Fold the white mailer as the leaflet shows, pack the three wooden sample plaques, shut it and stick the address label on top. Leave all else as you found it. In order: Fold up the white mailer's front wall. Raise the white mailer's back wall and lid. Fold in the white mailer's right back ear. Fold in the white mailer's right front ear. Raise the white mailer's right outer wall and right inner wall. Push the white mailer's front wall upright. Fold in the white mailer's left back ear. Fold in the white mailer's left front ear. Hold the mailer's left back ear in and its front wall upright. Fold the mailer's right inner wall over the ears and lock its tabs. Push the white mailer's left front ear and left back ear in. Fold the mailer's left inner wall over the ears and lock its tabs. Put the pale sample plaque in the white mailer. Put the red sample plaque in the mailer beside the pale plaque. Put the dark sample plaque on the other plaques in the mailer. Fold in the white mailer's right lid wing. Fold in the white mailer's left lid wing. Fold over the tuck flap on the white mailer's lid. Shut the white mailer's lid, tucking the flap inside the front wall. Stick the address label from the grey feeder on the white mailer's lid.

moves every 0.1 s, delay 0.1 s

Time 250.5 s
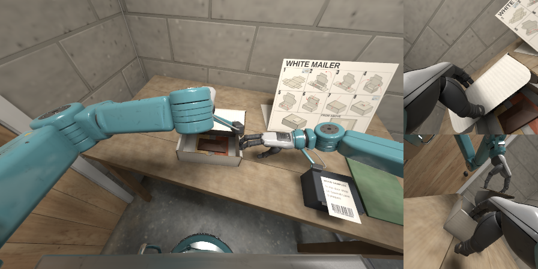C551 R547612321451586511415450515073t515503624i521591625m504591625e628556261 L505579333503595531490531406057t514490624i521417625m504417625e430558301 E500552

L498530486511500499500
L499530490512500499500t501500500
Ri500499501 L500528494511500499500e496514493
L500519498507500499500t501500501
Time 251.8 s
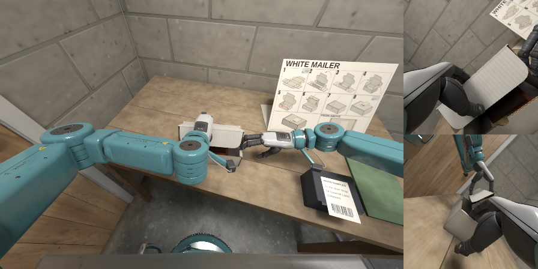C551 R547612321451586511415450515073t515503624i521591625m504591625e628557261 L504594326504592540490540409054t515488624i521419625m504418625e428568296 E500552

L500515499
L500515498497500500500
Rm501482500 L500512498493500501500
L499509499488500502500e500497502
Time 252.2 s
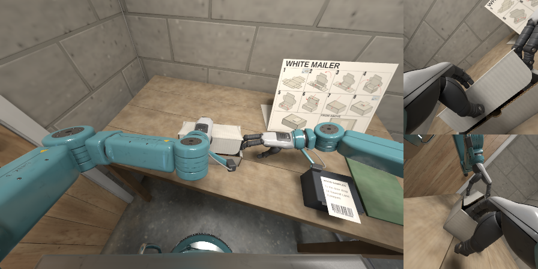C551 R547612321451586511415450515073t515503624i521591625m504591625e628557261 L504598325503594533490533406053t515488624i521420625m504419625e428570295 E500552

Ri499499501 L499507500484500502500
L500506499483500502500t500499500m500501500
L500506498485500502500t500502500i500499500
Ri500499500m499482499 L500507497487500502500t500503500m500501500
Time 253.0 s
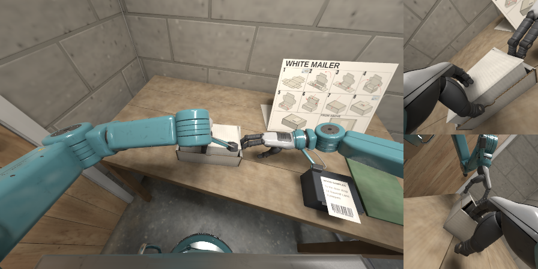C551 R547612321450586511415449515074t515503624i521591626m504592626e628557261 L504601322500600499490499401058t515488624i521417625m504414625e429569296 E500552

L500508499485500501500t500507500i500492500m500494500
Ri501501500 L500508500488500501500i500493500
Li500495500m500496500
L501503501i500496500
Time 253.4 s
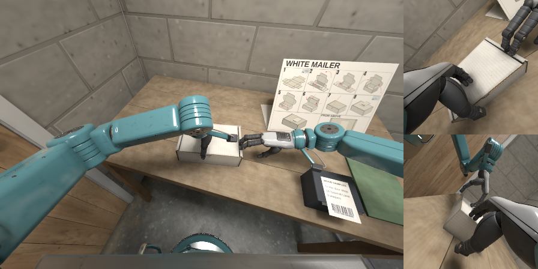C551 R547612321451586511415450515073t515503624i521590626m504590625e628556261 L504604320498598479489479403068t515495624i521412625m504411625e431570296 E500552

Lm500499501
Rm500483499 Lm500499501
R502510500 L500501502t500499500m500500501
R504495497497502496500 L498489501499502500500
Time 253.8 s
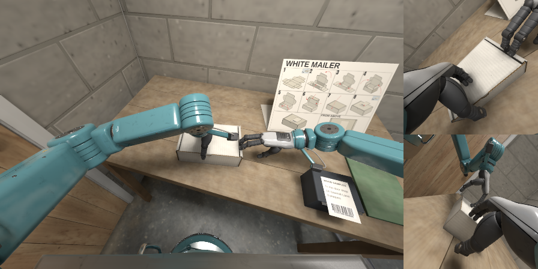C551 R547612321451586511415450515073t515503624i521591626m504590625e628556261 L504604320498598479490479403069t515495624i521411625m504410625e432570296 E500552

R506479495497504496500t500503500i500501500m500491500 L496476501499505500500t500498500i500501500m500502500e494480508
R507470496498510496500t501506500i500497500m500499500 L491477500500511500500t500495501i500504501m500501500e485479506
R505471498498515497500t500503500i500498500 L486487499501516499500t501488500i500509500m500504499e477488500
R504475499498517498500i500501500m500505500 L483495499501518498500t500498500i500505500m500504500e473496495
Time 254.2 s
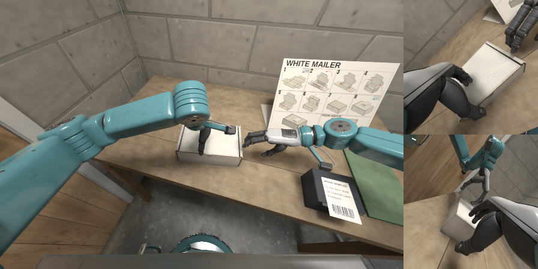C551 R549604319455588512414453522065t515505624i521590626m504581625e631551256 L502597319496598479482479404067t515493624i521411625m504411625e428564298 E500552

R504477500499518499500t500502500i500498500m500501500 L483497499501518498500t500492500i500504500m500504500e473497494
R504478500499518499500t500503500i500496500m500499500 L485497499501517499500t499502500i500501500m500502500
R503479499499516499500 L486497499501516499500t500497500i500503500m500501500
R502480499499515499500t500503500i500496500m500497500 L486497499501515499500t500492499i500507499m500504499
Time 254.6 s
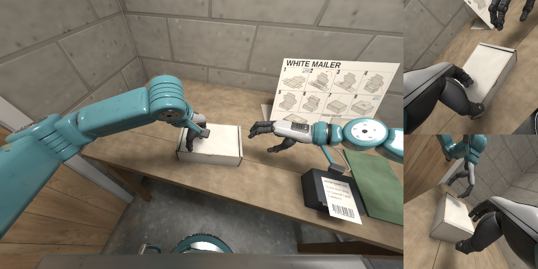C551 R551593319462590522423456547062t515508624i521587626m504585625e635541248 L494595319493598483455481413055t515486624i521417625m504415625e415562295 E500552

R501482499499514499500t500503500i500499500m500499500 L486498499501514499500t500500499i500501500m500501500
R501483499499514500500t500501500i500499500m500498500 L487497499501514499500t500502500i500501500m500501500
R503481500499516499500t500501500 L486497499501515499500m500503501
R503479501500517499500t501512499i500492499m500495499 L484497499501517499500t500499500i500502500m500502500
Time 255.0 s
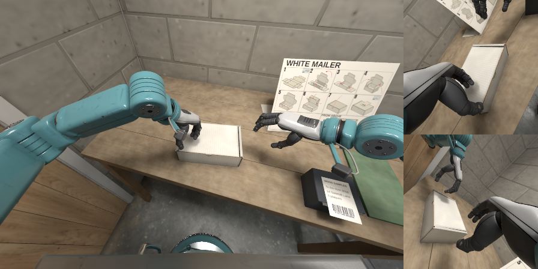C551 R552585319468591528434458562058t515511624i521584626m504583625e636539243 L488593318491599486437484424051t515485624i521420625m504417625e407561291 E500552

R503485502500513500500t500501500i500499500m500498500 L483496499501518499500t500498500i500502500m500505500
R501494501t500502500i500498500m500498500 L483496499501518498500t500493500i500504500m500501500
R501499501500501500500t499496500m500501500 L484496499501518498500t500499500i500501500m500501500
L483497499501518499500t500497500i500504500m500505500
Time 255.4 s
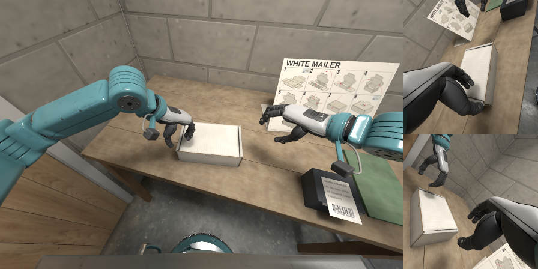C551 R553580319473591532443458571051t515515624i521581625m504580625e637538242 L482592318490599490421486440045t515483624i521423625m504421625e401560288 E500552

L483497499501518499500t500493499i500505499m500504499
L483497499501519499500t500500501i500501500m500501500
L483496499501519499500t500499500i500502500m500504500
L483496499501518499500t500494499i500505500m500503500
